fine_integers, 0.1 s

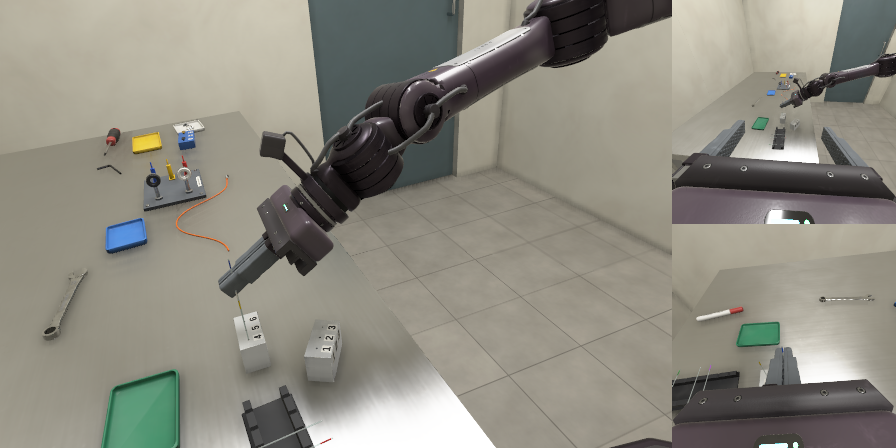R 707 187 98, 66 52 -54, 62 -78 0, 0. L 356 494 322, 71 -66 -24, -69 -71 -11, 110. Camera 430 529 397, 33 -81 -49, -94 -33 -9
70693,18703,9760,-23724,-8286,-12920,39,35595,49448,32236,20108,-9157,16424,11000

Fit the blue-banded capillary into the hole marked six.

70734,18633,9541,-23722,-8286,-12923,180,35599,49457,32229,20108,-9172,16434,11000
